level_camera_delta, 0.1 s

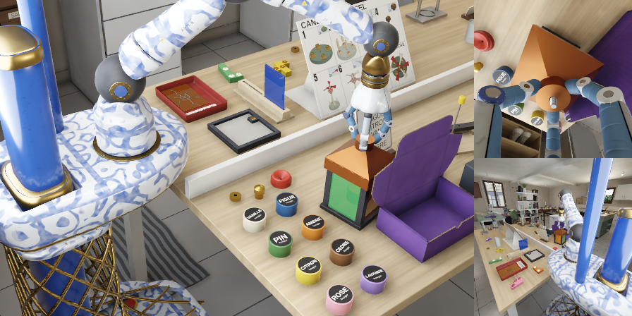R 314 832 1198, 1 100 -2, 69 -2 -73, 35, tips 0 -25 145, 21 13 146, -23 14 146. Base. Camera 1043, 1 60 80, 100 -2 0

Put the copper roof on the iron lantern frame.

R500501500500500500501t500499500i501500500m499500500
